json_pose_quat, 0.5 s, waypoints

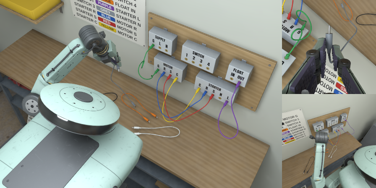R 524 174 427, 48 -4 -88, -55 76 -34, 11. Base. Camera -238 -488 1410, 52 37 -77, 56 -83 -1
{"arm": {"position": [0.524, 0.174, 0.427], "rotation": [0.225, -0.328, 0.912, -0.104], "gripper": 0.011}, "base": [0.000, 0.000, 0.000]}

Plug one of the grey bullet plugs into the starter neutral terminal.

{"arm": {"position": [0.505, 0.108, 0.429], "rotation": [0.086, -0.608, 0.759, -0.216], "gripper": 0.000}}
